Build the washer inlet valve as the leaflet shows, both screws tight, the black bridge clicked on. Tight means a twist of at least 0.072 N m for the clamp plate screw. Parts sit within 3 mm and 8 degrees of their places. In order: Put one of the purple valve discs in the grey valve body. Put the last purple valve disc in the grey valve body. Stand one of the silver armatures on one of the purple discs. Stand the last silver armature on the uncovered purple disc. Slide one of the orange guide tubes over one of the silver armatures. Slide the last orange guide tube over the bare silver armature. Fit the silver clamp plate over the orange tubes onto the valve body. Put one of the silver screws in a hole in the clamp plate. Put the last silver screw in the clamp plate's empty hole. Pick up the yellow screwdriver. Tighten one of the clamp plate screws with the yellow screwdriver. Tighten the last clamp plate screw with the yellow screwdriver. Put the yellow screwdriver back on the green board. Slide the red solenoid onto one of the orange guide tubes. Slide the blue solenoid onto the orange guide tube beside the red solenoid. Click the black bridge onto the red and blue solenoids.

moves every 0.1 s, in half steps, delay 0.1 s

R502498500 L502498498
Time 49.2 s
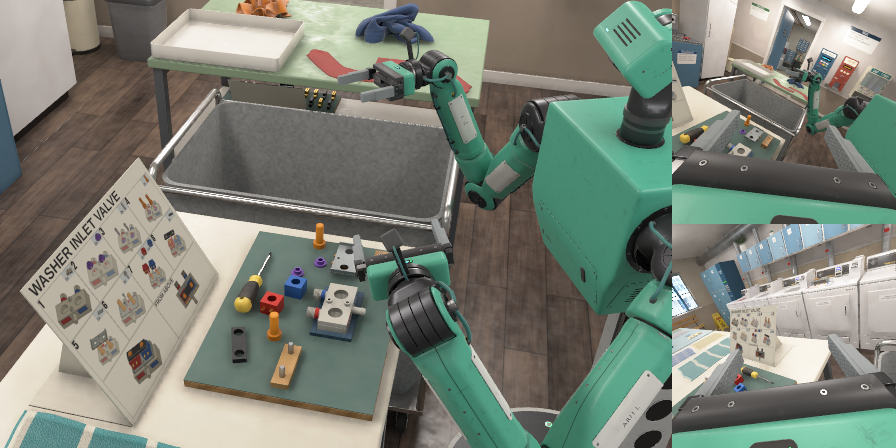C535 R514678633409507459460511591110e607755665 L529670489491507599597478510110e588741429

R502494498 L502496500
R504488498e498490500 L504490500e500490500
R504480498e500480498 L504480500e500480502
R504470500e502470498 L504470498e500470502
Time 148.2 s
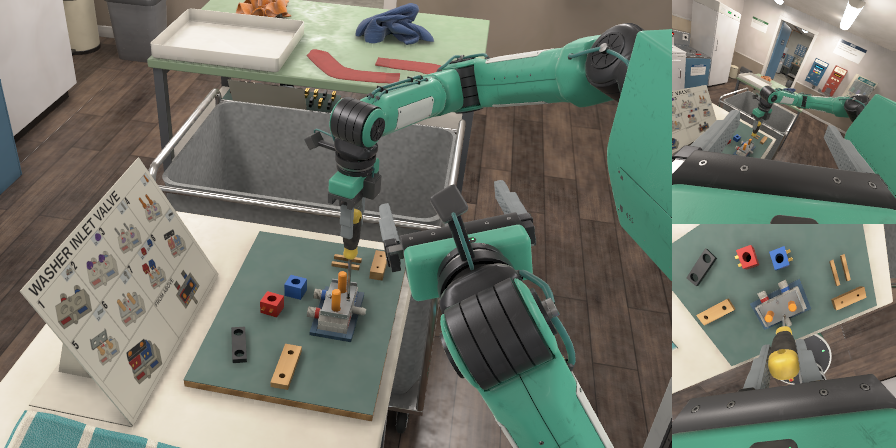C535 R515702533500600499553500585031e572661606 L532609418491507599597478510110e591680358

R504506500500554500500
R504506500500554500500
R504506500500554500500
R502506500500554498500
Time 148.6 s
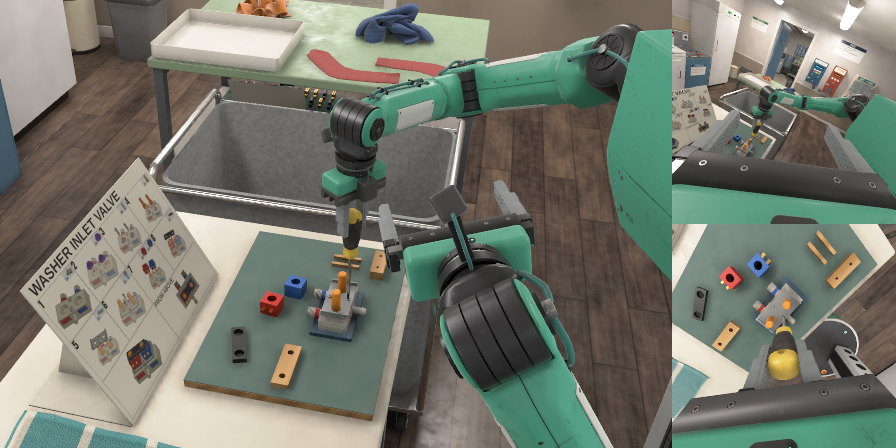C535 R516702533500600499582500558031e573663605 L532609418491507599597478510110e591680358

R502504500500554498500e498502498
R504506500500556500500e498494502
R504506500500556500500
R504506500500554500500
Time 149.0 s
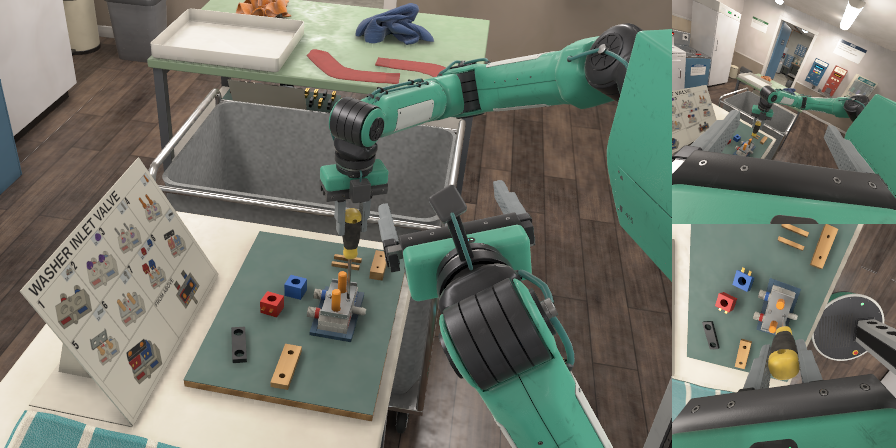C535 R515702533500600499598500520031e573663605 L532609418491507599597478510110e591680358

R504506500500554500500
R502506500500554500500e498502498
R502506500500554500500e496490504
R502506500500558500500
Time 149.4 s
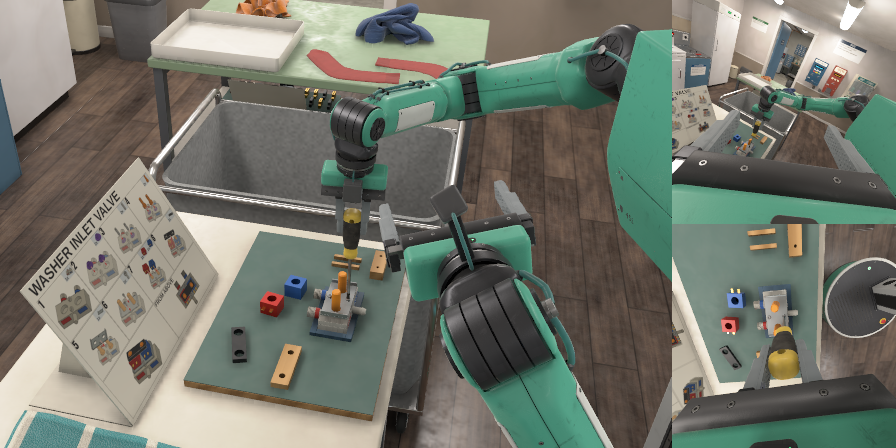C535 R516702533500600499598499480031e573663606 L532609418491507599597478510110e591680358

R504506500500578500500
R504506500500598500500e502510496
R504506500500608500500e500502500
R502506500500608500500e500506496
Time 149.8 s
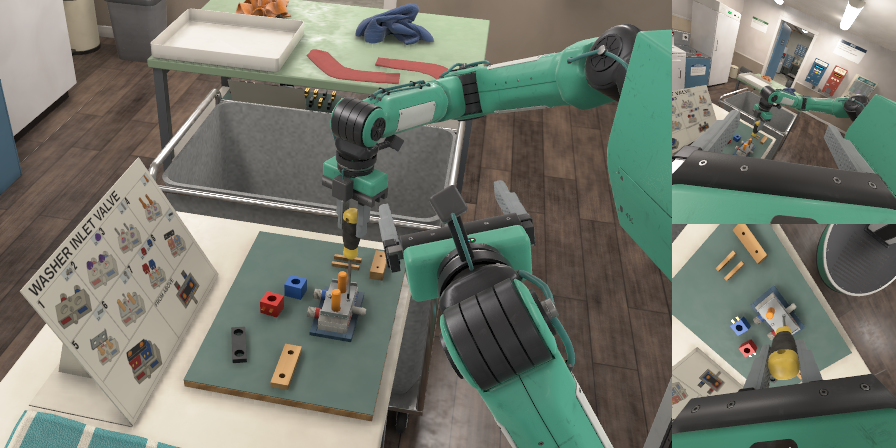C535 R516702533500600499564499423031e573664605 L532609418491507599597478510110e591680358

R502506498500608500500e498500498
R504506498500610500500
R504506500500610500500e500506496
R504506500500610502500e500502498
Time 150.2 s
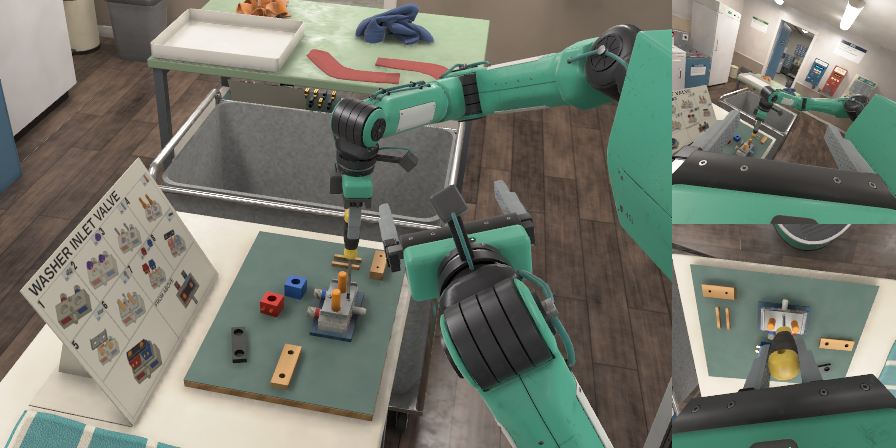C535 R516702533500600499488499401031e573664605 L532609418491507599597478510110e591680358

R502506500500610500500e500506496
R502506498500610500500e496502496
R502506498500610500500
R502506500500602500500e496498500
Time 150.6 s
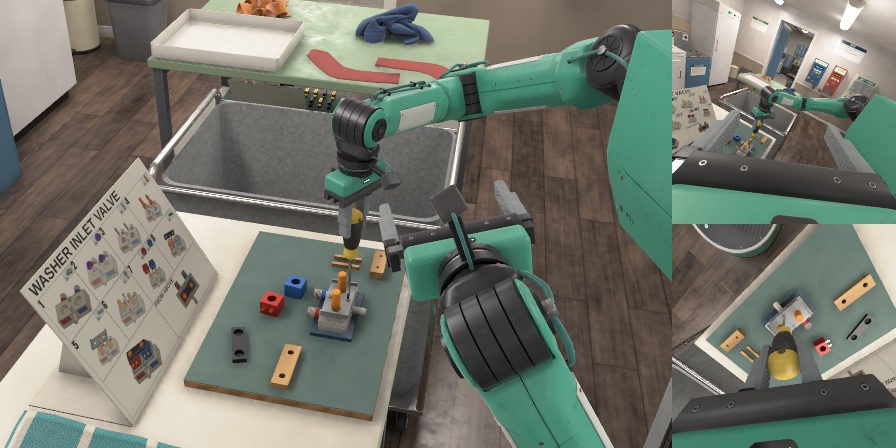C535 R516702532500600499420499441031e573665605 L532609418491507599597478510110e591680358

R502506500500564500500
R502506500500524500500
hold
Re498496500
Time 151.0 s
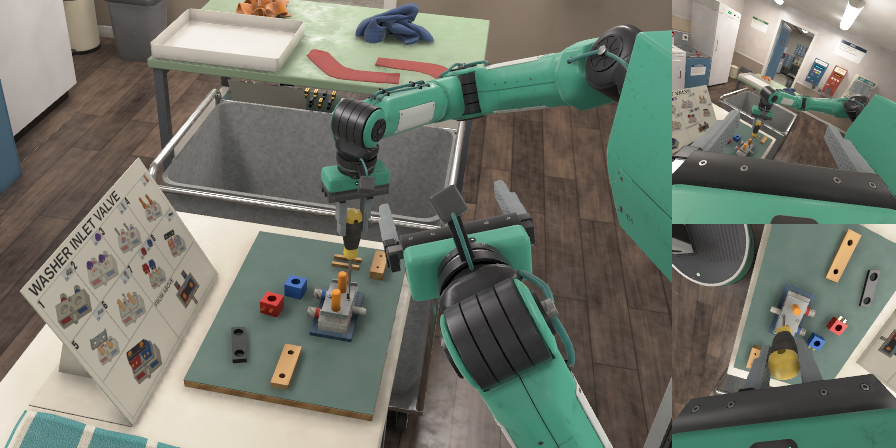C535 R516702532500600499406500466031e573664605 L532609418491507599597478510110e591680358

hold
hold
R502496500
R502490500
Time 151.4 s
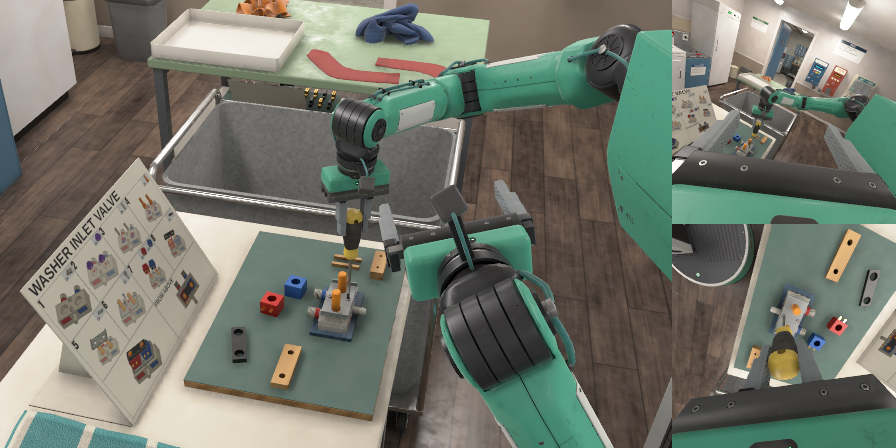C535 R516702532500600499406500466031e572663605 L532609418491507599597478510110e591680358

R502488500
R504492500
hold
hold
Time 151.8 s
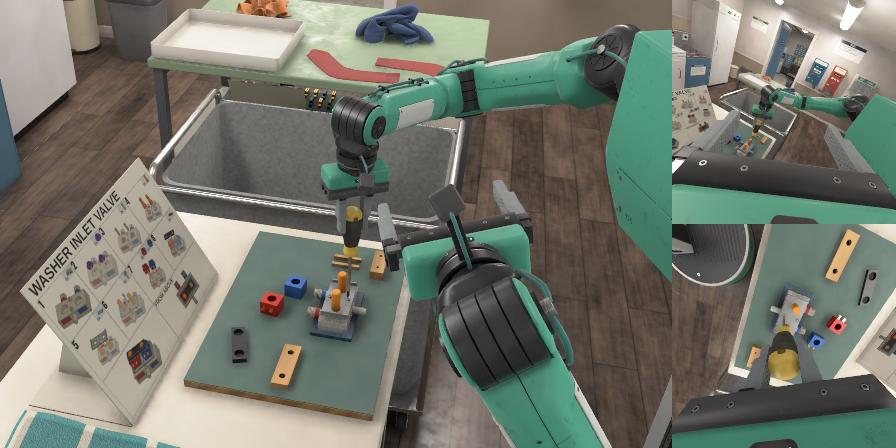C535 R516700533500600499406500466031e572663606 L532609418491507599597478510110e591680358

R502498498500452500500
R502498498500404500500
R502496500500386502500
R504496500500386502500
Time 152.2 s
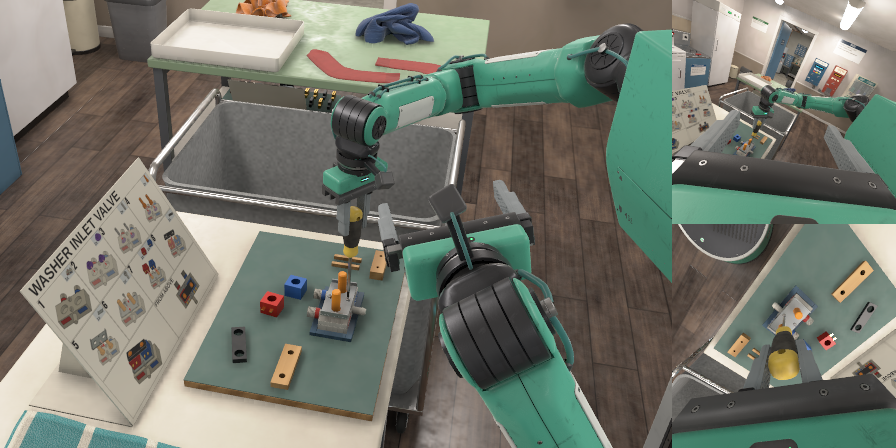C535 R516700532499600499439499420031e572659607 L531609418491507599597478510110e591680358

R504496500500386500500
R502498500500386500500
R502498500500386500500
R502498500500386500500
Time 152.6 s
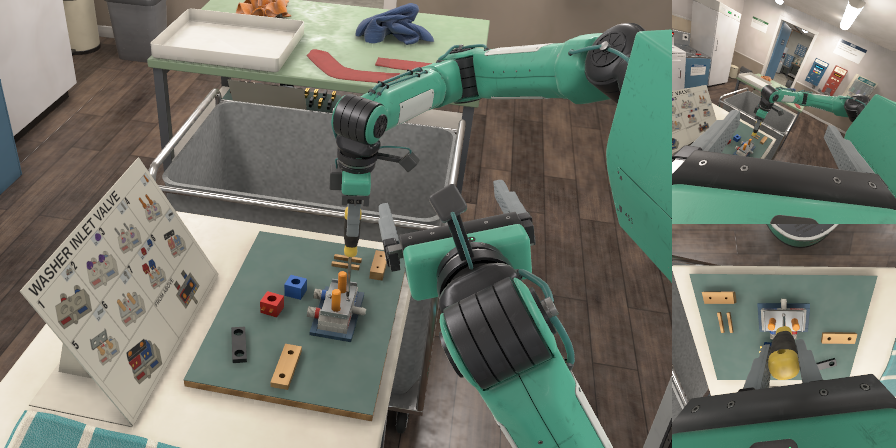C535 R516700533499600499521499402031e571655609 L532609418491507599597478510110e591680358

R502498500500384500500
R502498500500384500500
R502496500500386500500
R502496500500386500500
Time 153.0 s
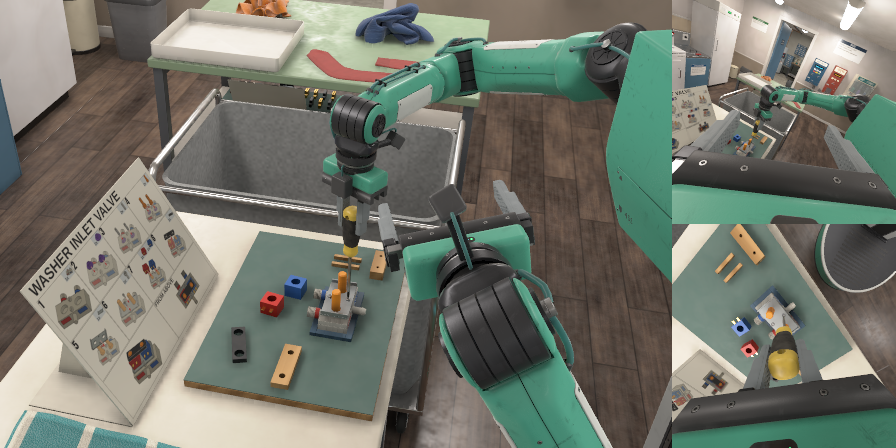C535 R516700533501600498588499453031e570652610 L532609418491507599597478510110e591680358

R502496500500384502500
R502498500500384502500
R502498498500386500500
R502498498500386500500
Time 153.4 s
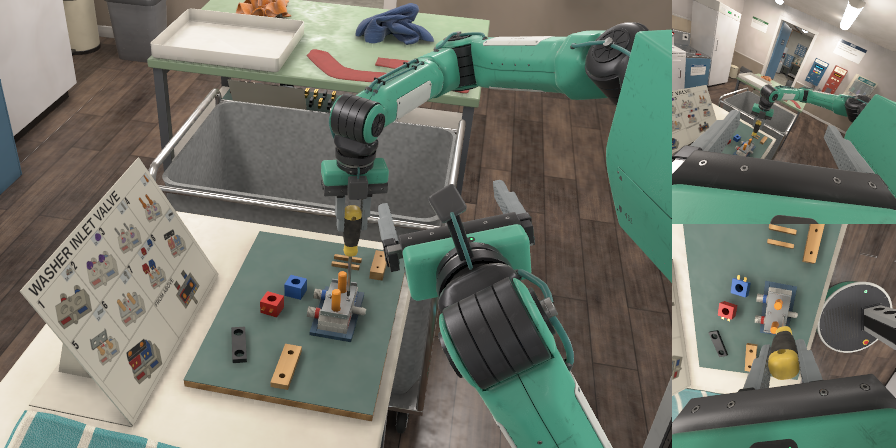C535 R516700533501600499593500536031e569649610 L532609418491507599597478510110e591680358

R502498498500384502500
R502498498500384502500
R502496498500386500500e490486498
R502496498500386500500
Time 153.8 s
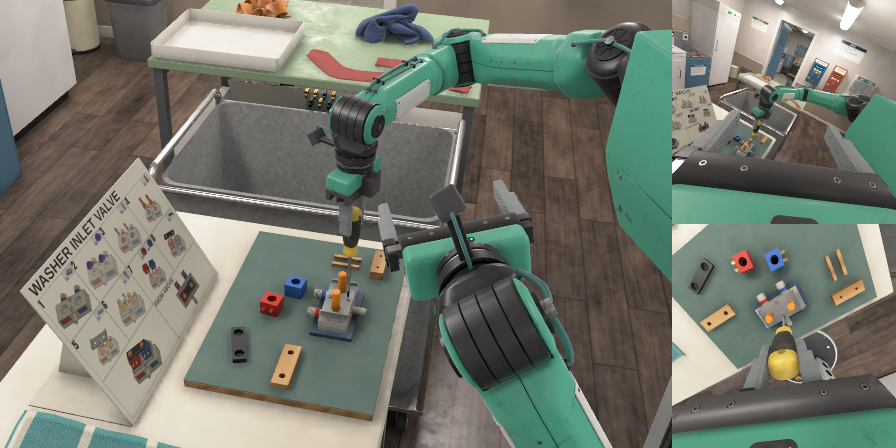C535 R516701533501600499542500591031e568648610 L532609418491507599597478510110e591680358

R502498498500386500500
R504498498500392500500
R504502500500432500500
R502504500
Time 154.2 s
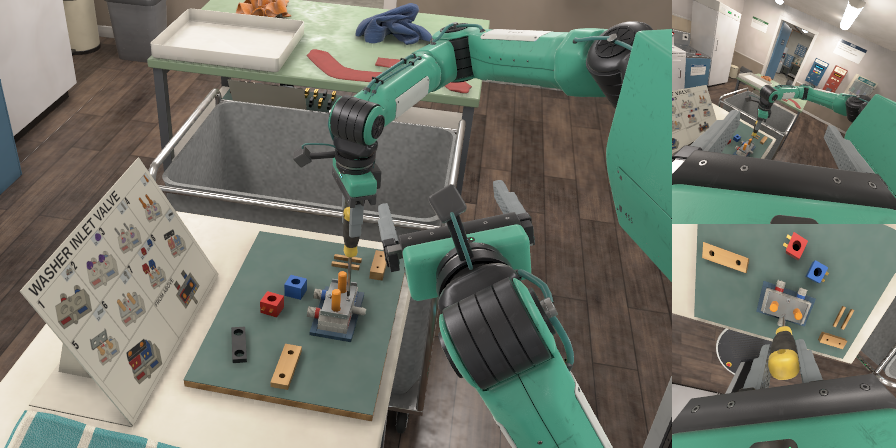C535 R516701532501600500462500592031e567645611 L532609418491507599597478510110e591680358

R502506500500506500500
R502504500500522500500
R502502500500536500500
R502500500502546500500
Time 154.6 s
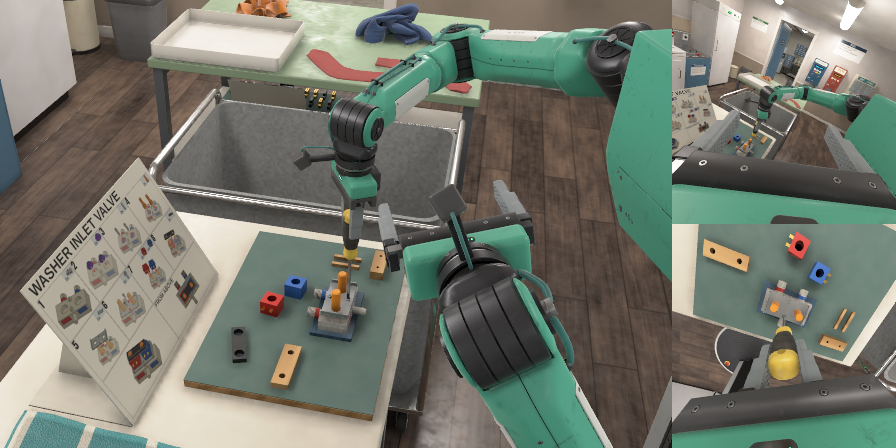C535 R515702532501600499475501597031e568645611 L532609418491507599597478510110e591680358

R504500500502552500500
R502502500500554500500
R504502502500554500500
R504500500502552500500
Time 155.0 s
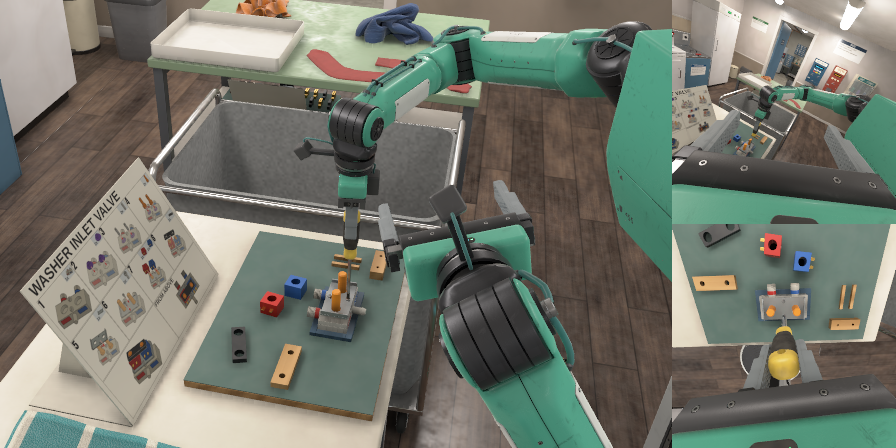C535 R515702533501600499515501599031e568647610 L532609418491507599597478510110e591680358

R502500500502552500500
R502500500500552500500
R504498500500552500500
R504498500502552500500
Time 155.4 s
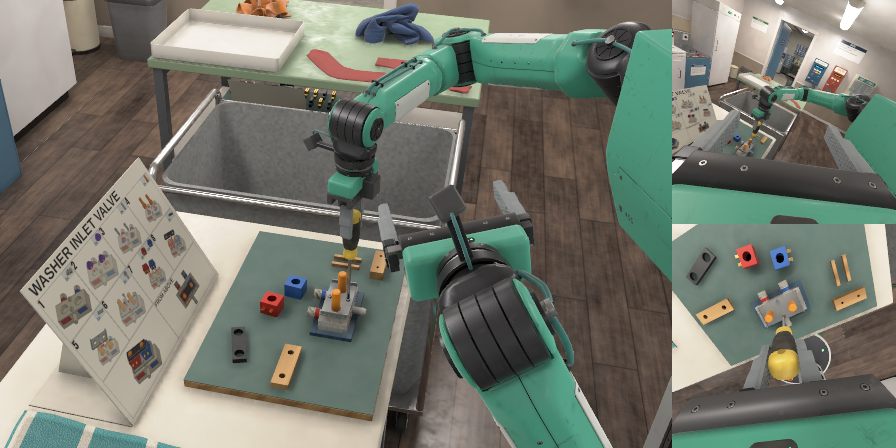C535 R516702533501600499552501586031e569648610 L532609418491507599597478510110e591680358

R502498500502554500500
R502498500500554500500
R504498500500552500500
R504498500500552500500
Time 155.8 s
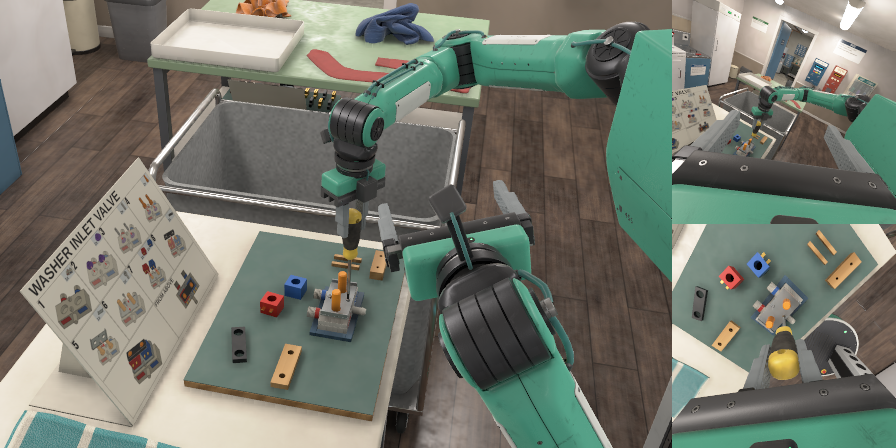C535 R516702533501600499578500562031e569649610 L532609418491507599597478510110e591680358

R502498500500552500500
R502498498502554500500
R504498498502572500500
R504500500500592500500
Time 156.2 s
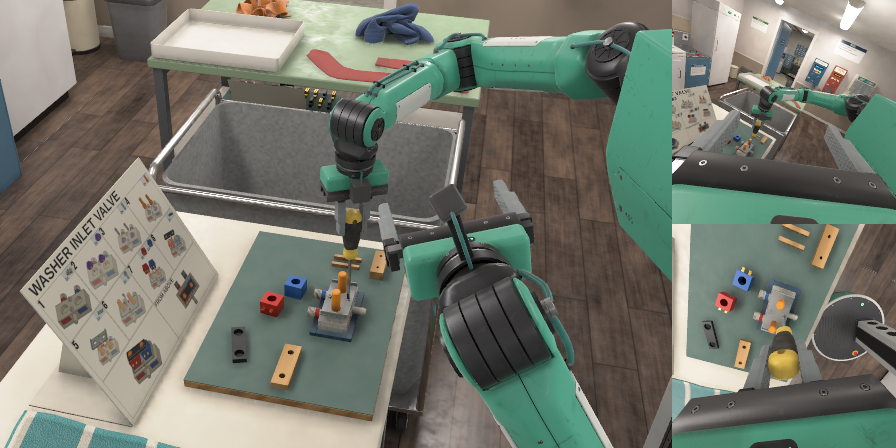C535 R516702533500600499599500516031e569650610 L532609418491507599597478510110e591680358

R504500500500600500500e500508498
R504500500500602500500
R502500498500602500500
R502500498500602500500
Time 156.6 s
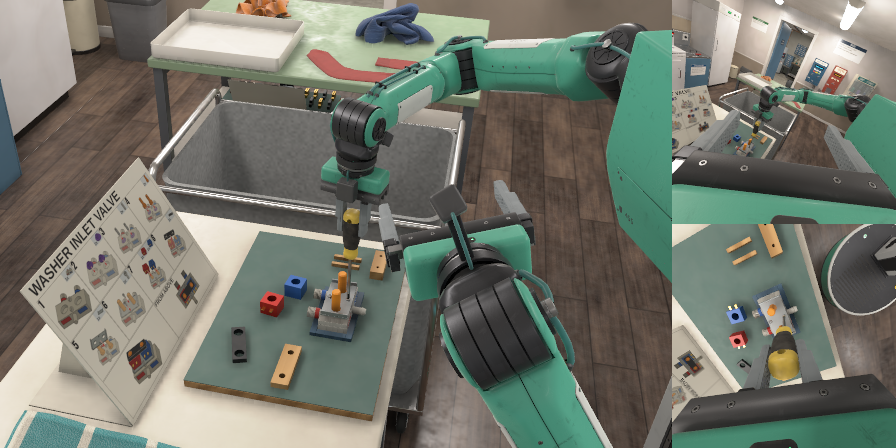C535 R516702533500600499582499443031e570652610 L532609418491507599597478510110e591680358

R504500498500602500500
R504500498500602500500
R504500498500602500500
R502500498500600500500
